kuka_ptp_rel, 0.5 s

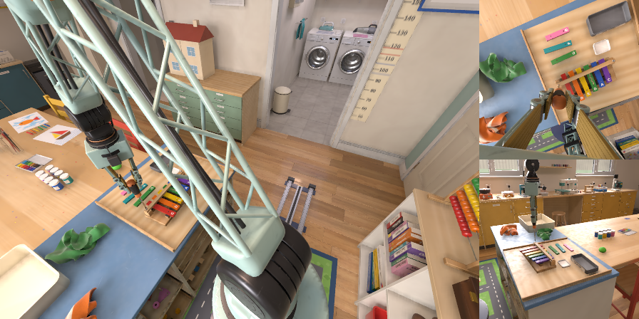R joints 11 33 123 0 24 -161, 643 -116 1013, 0 0 -100, -50 -87 0, 32. Torso joints 214. Camera 16 136 1648, 32 -65 -69, -90 -44 0

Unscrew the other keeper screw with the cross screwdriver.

PTP_REL {A1 0.09, A2 -0.18, A3 0.51, A4 -0.26, A5 -0.45, A6 43.17}
GRIP(0.4)
